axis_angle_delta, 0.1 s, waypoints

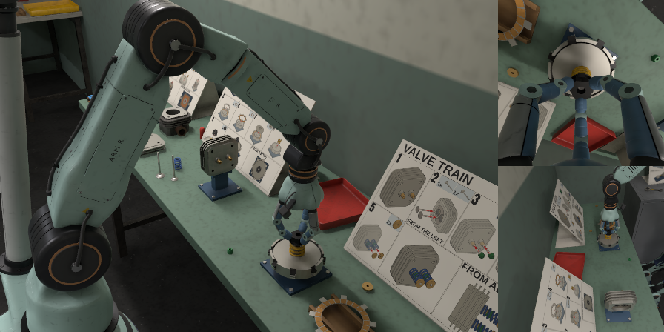R 431 -37 108, 0 0 -100, -1 100 0, 25, tips 0 -20 146, 18 10 146, -18 10 146. Base. Camera -111 -691 769, 46 73 -50, 85 -53 1

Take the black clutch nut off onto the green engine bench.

position: 0.0 0.0 0.1; rotation: 0.00 0.00 1.00 25.5; gripper: 1.0; thumb: 0.0 1.1 -0.5; index: -1.3 -1.0 -0.7; middle: 1.4 -0.7 -0.7
base: -0.1 0.0 0.0
